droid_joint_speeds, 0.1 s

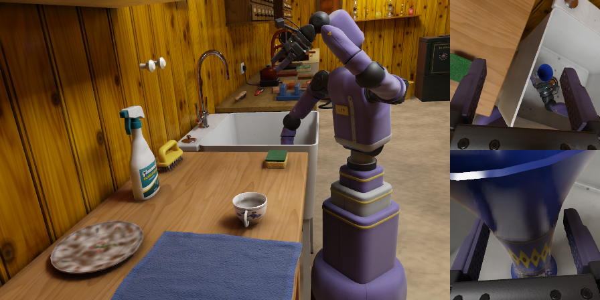R joints 32 41 -97 57 -73 -66 -19, 379 -270 82, 99 -5 -14, -5 -100 0, 68. L joints 117 21 -52 74 84 -89 35, 460 16 635, 55 -53 -65, -47 -84 28, 68. Torso joints 270. Camera 1198 953 761, -46 -83 -33, -86 51 -9

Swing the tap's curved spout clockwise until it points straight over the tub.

[-0.12, 0.41, 0.02, 0.81, 0.05, -0.23, -0.39, 0.00, 0.00, 0.00, 0.00, 0.00, 0.00, 0.00, 0.00, 0.00, 0.000]
